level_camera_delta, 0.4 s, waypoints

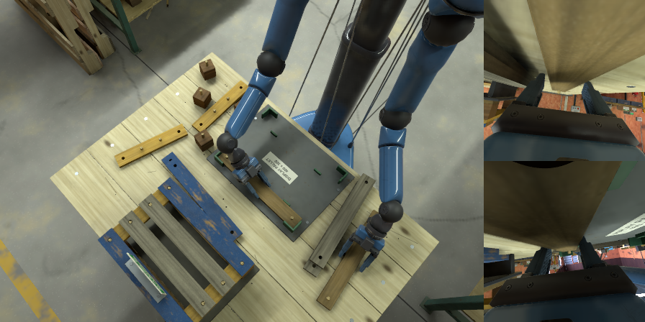R 71 1302 435, 55 62 -56, 71 0 70, 53. L 383 1308 178, -46 65 -61, 80 0 -60, 73. Base. Camera 1328, 0 92 39, 100 0 0

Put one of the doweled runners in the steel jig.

R500500500500500500528 L500500500500500500460 B500500500
